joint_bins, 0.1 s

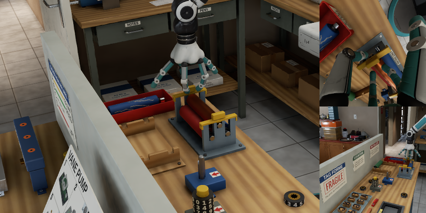R joints 11 30 106 0 44 -102, 570 -103 131, 0 0 -100, 0 100 0, 49, tips 0 -32 146, 109 -35 132, 19 26 147, -19 26 146, -109 -35 132. Torso joints 751. Base. Camera 1151 1349 844, -28 -85 -45, -93 35 -8

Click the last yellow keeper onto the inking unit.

128 122 127 128 135 128 104 128 125 128 128 128 128 130 130 128 126 130 128 127 128 127 128 128 128 128
